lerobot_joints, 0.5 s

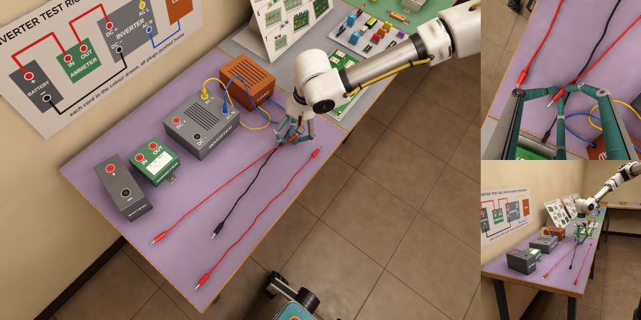R joints 84 68 -123 109 73 -55 46, 457 -405 13, 0 0 -100, 100 3 0, 17, tips 0 -12 200, 15 9 200, -14 8 200. Torso joints 463. Base. Camera 267 91 819, 28 -37 -88, -76 -65 3
{"j1.pos": 84.3, "j2.pos": 67.5, "j3.pos": -122.9, "j4.pos": 109.0, "j5.pos": 72.7, "j6.pos": -55.0, "j7.pos": 45.8, "grip.pos": 10, "thumb_x.pos": 0.0, "thumb_y.pos": -11.7, "thumb_z.pos": 199.5, "index_x.pos": 14.6, "index_y.pos": 8.7, "index_z.pos": 199.6, "middle_x.pos": -13.9, "middle_y.pos": 8.0, "middle_z.pos": 199.9, "t1.pos": 463.5, "forward.pos": 0.0, "left.pos": 0.0, "turn_left.pos": 0.0}

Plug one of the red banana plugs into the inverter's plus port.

{"j1.pos": 86.4, "j2.pos": 68.7, "j3.pos": -121.9, "j4.pos": 111.0, "j5.pos": 73.9, "j6.pos": -58.5, "j7.pos": 45.6, "grip.pos": 0, "thumb_x.pos": 0.0, "thumb_y.pos": 0.5, "thumb_z.pos": 195.1, "index_x.pos": -2.5, "index_y.pos": -1.6, "index_z.pos": 193.4, "middle_x.pos": 0.8, "middle_y.pos": 0.2, "middle_z.pos": 194.5, "t1.pos": 463.4, "forward.pos": 0.2, "left.pos": 0.1, "turn_left.pos": 0.0}
